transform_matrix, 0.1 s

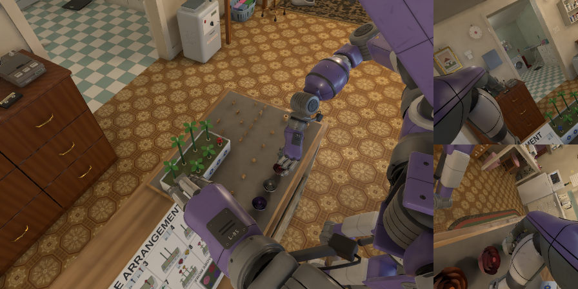R 332 -73 76, 36 19 -91, -46 89 1, 48, tips 15 3 124, 15 89 125, 6 44 74, -10 40 66. L 343 350 501, 40 -27 -88, -83 29 -47, 96, tips 15 12 123, 21 -106 124, 4 -106 125, -13 -107 122. Base. Camera 223 503 909, 33 -52 -78, -88 -46 -7
right matrix: -0.812 -0.457 0.363 0.332 -0.415 0.889 0.193 -0.073 -0.411 0.006 -0.912 0.076; gripper: 0.048; thumb: 0.015 0.003 0.124; index: 0.015 0.089 0.125; middle: 0.006 0.044 0.074; ring: -0.010 0.040 0.066
left matrix: -0.383 -0.832 0.402 0.343 -0.918 0.294 -0.266 0.350 0.103 -0.471 -0.876 0.501; gripper: 0.096; thumb: 0.015 0.012 0.123; index: 0.021 -0.106 0.124; middle: 0.004 -0.106 0.125; ring: -0.013 -0.107 0.122
base: 0.000 0.000 0.000

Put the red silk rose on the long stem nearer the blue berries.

right matrix: -0.813 -0.456 0.361 0.332 -0.414 0.890 0.191 -0.073 -0.409 0.006 -0.913 0.070; thumb: 0.016 0.004 0.124; index: 0.015 0.090 0.125
